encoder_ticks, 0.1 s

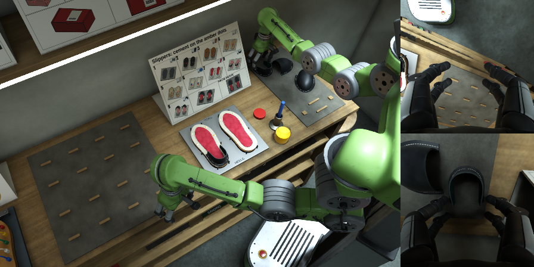R joints 25 40 23 28 37 -112 -62, 607 -445 38, -1 0 -100, 28 96 0, 70, tips 19 -43 146, 18 43 147, -18 43 147, -18 -43 147. L joints 29 -20 97 40 109 161 -9, 437 391 184, 0 0 -100, 0 100 0, 62, tips 19 39 147, 18 -39 147, -18 -39 146, -18 39 147. Torso joints 744. Base. Camera 144 650 1192, 33 -44 -84, -81 -59 0
2335,2507,2311,2368,2464,773,1340,70,19,-43,146,18,43,147,-18,43,147,-18,-43,147,2374,1824,3147,2507,3287,3874,1940,62,19,39,147,18,-39,147,-18,-39,146,-18,39,147,744,0,0,2048

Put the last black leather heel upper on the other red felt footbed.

2335,2509,2295,2369,2452,797,1328,70,19,-43,146,18,43,147,-18,42,147,-18,-43,147,2374,1824,3148,2507,3286,3874,1940,63,19,39,147,18,-39,147,-18,-39,146,-18,40,146,744,0,0,2048
